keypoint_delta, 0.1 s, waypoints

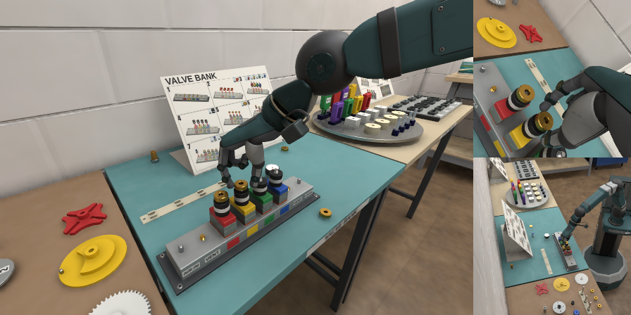R 6 237 345, 0 100 0, -87 0 50, 11, tips 3 29 125, 26 65 126, 6 45 70. Base. Camera 360, -1 47 88, 100 2 0

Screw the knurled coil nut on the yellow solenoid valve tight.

R500500500490500506510500495t498509499i502493499m500500499 B500500500
